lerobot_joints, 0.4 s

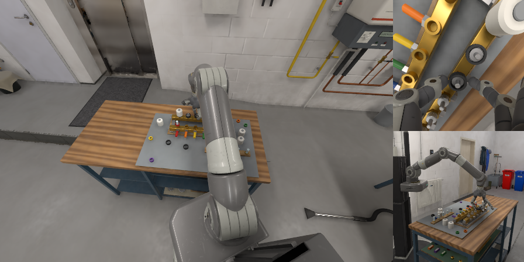R joints 14 55 -1 70 -16 64 -32, 724 -167 101, 0 0 -100, 100 0 0, 38, tips 0 -32 176, 30 122 160, 0 30 178, -30 122 159. Torso joints 837. Base. Head -22 51. Camera 11 128 861, 59 -24 -77, -38 -92 0
{"j1.pos": 13.6, "j2.pos": 55.1, "j3.pos": -1.1, "j4.pos": 70.0, "j5.pos": -16.3, "j6.pos": 64.3, "j7.pos": -32.3, "grip.pos": 25, "thumb_x.pos": 0.0, "thumb_y.pos": -31.7, "thumb_z.pos": 175.5, "index_x.pos": 30.3, "index_y.pos": 121.9, "index_z.pos": 159.5, "middle_x.pos": 0.0, "middle_y.pos": 29.6, "middle_z.pos": 178.4, "ring_x.pos": -30.3, "ring_y.pos": 121.5, "ring_z.pos": 159.1, "t1.pos": 836.6, "forward.pos": 0.0, "left.pos": 0.0, "turn_left.pos": 0.0, "pan.pos": -22.4, "tilt.pos": 50.7}

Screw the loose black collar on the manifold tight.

{"j1.pos": 14.7, "j2.pos": 54.9, "j3.pos": 0.8, "j4.pos": 70.3, "j5.pos": -18.1, "j6.pos": 64.0, "j7.pos": -40.7, "grip.pos": 11, "thumb_x.pos": 0.0, "thumb_y.pos": -27.1, "thumb_z.pos": 174.7, "index_x.pos": 30.3, "index_y.pos": 122.6, "index_z.pos": 158.9, "middle_x.pos": 0.0, "middle_y.pos": 20.6, "middle_z.pos": 176.2, "ring_x.pos": -30.3, "ring_y.pos": 121.3, "ring_z.pos": 159.3, "t1.pos": 836.6, "forward.pos": 0.2, "left.pos": 0.0, "turn_left.pos": 0.0, "pan.pos": -22.3, "tilt.pos": 50.7}
